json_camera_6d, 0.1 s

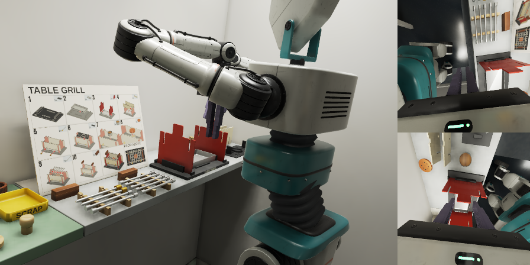R 58 -63 1301, -32 94 -10, 82 22 -53, 57. L 44 5 1008, -12 97 21, -82 -22 53, 13. Base. Camera 397, 12 -97 -21
{"right": {"position": [0.058, -0.063, 1.301], "rotation": [0.478, 0.252, 0.842, 0.819, 0.220, -0.531], "gripper": 0.057}, "left": {"position": [0.044, 0.005, 1.008], "rotation": [-0.558, 0.110, -0.823, -0.821, -0.218, 0.527], "gripper": 0.013}, "base": [0.000, 0.000, 0.000]}

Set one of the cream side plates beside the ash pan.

{"right": {"position": [0.067, -0.078, 1.324], "rotation": [0.490, 0.214, 0.845, 0.819, 0.220, -0.530], "gripper": 0.057}, "left": {"position": [0.044, 0.005, 1.008], "rotation": [-0.558, 0.110, -0.823, -0.821, -0.218, 0.527], "gripper": 0.013}, "base": [0.000, 0.000, 0.000]}
